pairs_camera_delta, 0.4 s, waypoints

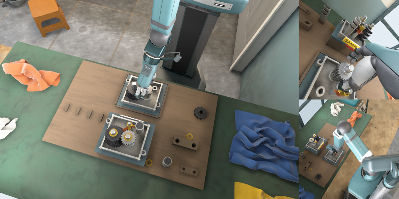R -13 -44 820, -3 40 92, -51 78 -36, 68, tips 15 5 124, 24 88 125, 7 88 125. Base. Camera 858, 3 -40 -92

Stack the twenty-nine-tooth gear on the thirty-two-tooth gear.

position x=+6 y=-4 z=-14 rotation rx=+0.0 ry=-0.3 rz=-0.7 thumb thumb_x=+0 thumb_y=+0 thumb_z=+0 index index_x=+0 index_y=+0 index_z=+0 middle middle_x=-1 middle_y=+0 middle_z=+0 | base forward=+0 left=+0 turn_left=+0.0
